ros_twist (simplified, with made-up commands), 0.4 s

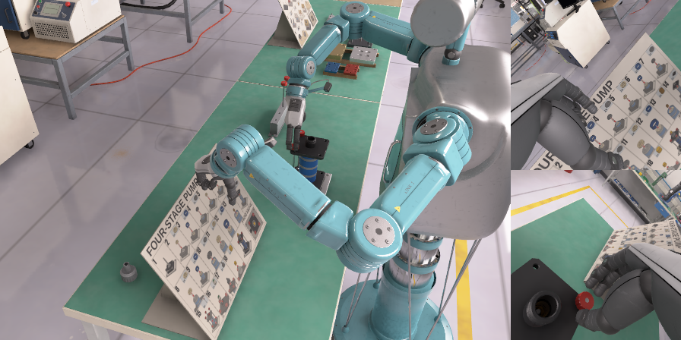R 422 -19 997, 0 -1 -100, -2 100 -1, 29, tips 15 24 124, 24 69 125, 6 69 125. L 506 386 1108, -5 -13 -99, -94 34 0, 44, tips 15 -6 124, 15 -87 125, 6 -44 74. Base. Camera 191 1106 1783, 24 -75 -62, -95 -30 0

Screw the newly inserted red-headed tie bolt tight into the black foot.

right_twist: {linear: {x: 0.001, y: 0.001, z: -0.001}, angular: {x: 0.00, y: 0.01, z: 1.94}}
right_gripper: {position: 0.029}
right_thumb: {thumb_x: 0.000, thumb_y: 0.000, thumb_z: 0.000}
right_index: {index_x: 0.000, index_y: 0.000, index_z: 0.000}
right_middle: {middle_x: 0.000, middle_y: 0.000, middle_z: 0.000}
left_twist: {linear: {x: 0.000, y: 0.000, z: 0.000}, angular: {x: 0.00, y: 0.00, z: 0.00}}
left_gripper: {position: 0.044}
left_thumb: {thumb_x: 0.000, thumb_y: 0.000, thumb_z: 0.000}
left_index: {index_x: 0.000, index_y: 0.000, index_z: 0.000}
left_middle: {middle_x: 0.000, middle_y: 0.000, middle_z: 0.000}
cmd_vel: {linear: {x: 0.000, y: 0.000}, angular: {z: 0.000}}
